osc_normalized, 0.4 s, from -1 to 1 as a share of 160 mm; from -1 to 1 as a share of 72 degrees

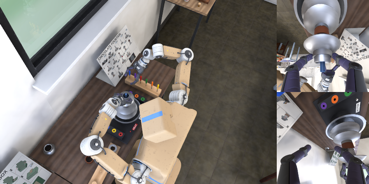R 400 -302 269, 32 56 -77, -86 50 0, 65, tips 0 -41 146, 0 40 147. L 339 -148 302, 0 -71 -70, 100 0 0, 50, tips 0 33 146, 0 -34 146. Base. Camera -33 489 1647, 20 -46 -87, -87 -48 5

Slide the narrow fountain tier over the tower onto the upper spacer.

[0.002, 0.000, -0.001, 0.000, 0.000, 0.000, -0.04, 0.000, 0.000, 0.000, 0.000, 0.000, 0.000, 0.001, 0.001, -0.258, 0.000, 0.000, 0.000, 0.45, 0.000, 0.000, 0.000, 0.000, 0.000, 0.000, 0.000, 0.000, 0.000]
